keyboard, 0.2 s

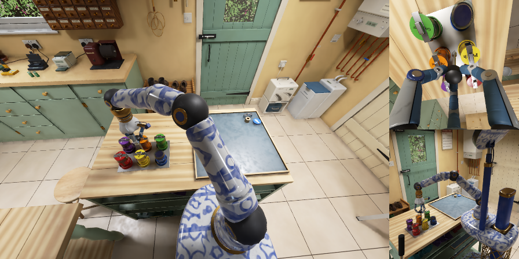R -297 566 416, -2 100 1, -64 0 -77, 27, tips 0 -23 146, 19 10 146, -19 10 145. Base. Head -4 50. Camera 743, 0 77 64, 100 0 0

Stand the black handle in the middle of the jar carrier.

> a1 f5 l1 x15
